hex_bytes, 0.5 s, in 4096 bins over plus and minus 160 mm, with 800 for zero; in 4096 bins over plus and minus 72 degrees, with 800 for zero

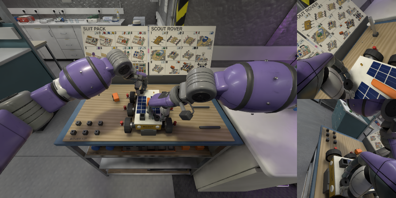R 37 364 261, 1 100 0, -85 1 52, 19, tips 15 30 124, 24 64 125, 6 64 125, -10 42 57. L -38 365 430, 0 100 0, -46 -1 -89, 31, tips 15 -23 125, 23 -70 126, 7 -70 125, -10 -40 66. Base. Head 0 45. Camera 1323, 0 70 71, 100 0 0

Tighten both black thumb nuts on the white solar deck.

7F78017FE803800D70F5F8008008008008008008008008008008008008007FB806803807361ABD80080080080080080080080080080180380D800800800800800
